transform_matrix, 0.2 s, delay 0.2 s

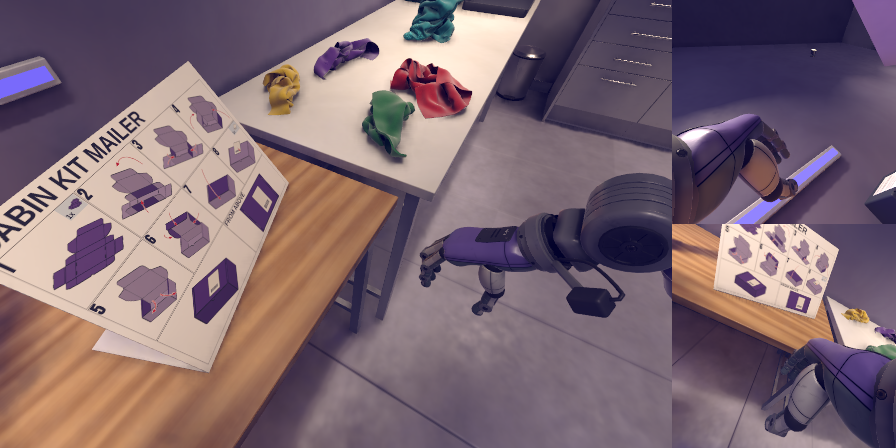R 388 -174 70, -11 1 -99, 65 76 -6, 63, tips 15 8 124, 21 86 125, 4 86 126, -12 86 122. L 438 534 208, 84 44 -31, -36 3 -93, 31, tips 15 -23 124, 21 -70 125, 4 -70 125, -13 -70 121. Base. Head 0 49. Camera 182 0 465, 65 0 -76, 0 -100 0
right matrix: -0.754 0.647 -0.111 0.388 0.650 0.760 0.013 -0.174 0.093 -0.063 -0.994 0.070; gripper: 0.063; thumb: 0.015 0.008 0.124; index: 0.021 0.086 0.125; middle: 0.004 0.086 0.126; ring: -0.012 0.086 0.122
left matrix: 0.398 -0.362 0.843 0.438 -0.899 0.028 0.437 0.534 -0.181 -0.932 -0.314 0.208; gripper: 0.031; thumb: 0.015 -0.023 0.124; index: 0.021 -0.070 0.125; middle: 0.004 -0.070 0.125; ring: -0.013 -0.070 0.121
base: 0.000 0.000 0.000
head: 0.001 0.860

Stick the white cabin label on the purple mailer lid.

right matrix: -0.756 0.647 -0.093 0.391 0.649 0.761 0.014 -0.174 0.080 -0.050 -0.996 0.058
left matrix: 0.399 -0.359 0.844 0.438 -0.899 0.030 0.438 0.534 -0.183 -0.933 -0.311 0.192; gripper: 0.032; middle: 0.004 -0.069 0.125; ring: -0.013 -0.071 0.121
head: 0.003 0.860
